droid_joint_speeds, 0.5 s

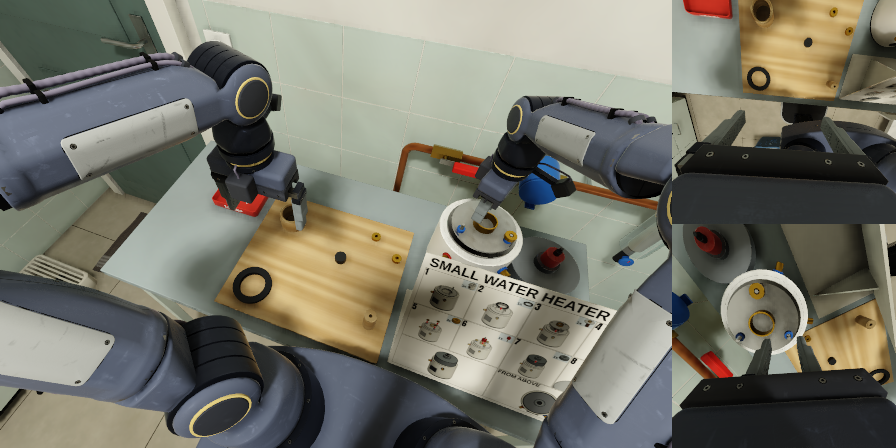R joints -24 40 -15 83 -11 63 131, 525 -122 267, 0 0 -100, -92 40 0, 36. L joints -37 -10 -22 116 -23 80 21, 301 238 383, 0 0 -100, 0 -100 0, 110. Torso joints 590. Base. Head 20 56. Camera 40 25 812, 53 19 -83, 34 -94 0

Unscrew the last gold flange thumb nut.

[0.17, -0.03, -0.22, 0.02, 0.12, -0.09, 0.32, 0.67, 0.00, 0.00, 0.00, 0.00, 0.00, 0.00, 0.00, 0.00, 0.000, 0.000, 0.000, 0.000, 0.00, 0.00]
